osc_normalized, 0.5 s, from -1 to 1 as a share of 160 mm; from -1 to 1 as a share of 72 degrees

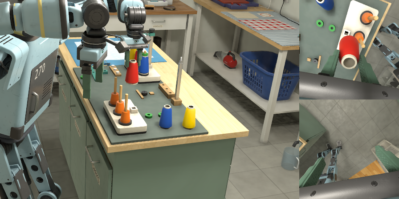R 400 -407 432, 0 0 -100, 0 -100 0, 110. L 396 211 279, 0 1 -100, -83 -56 0, 42. Base. Camera 714 -1513 936, -12 90 -42, 98 17 8

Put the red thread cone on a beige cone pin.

[0.000, 0.000, 0.000, 0.000, 0.000, 0.000, -1.00, -0.219, -0.134, 0.049, 0.000, 0.000, 0.000, 0.30, 0.000, 0.000, 0.000]
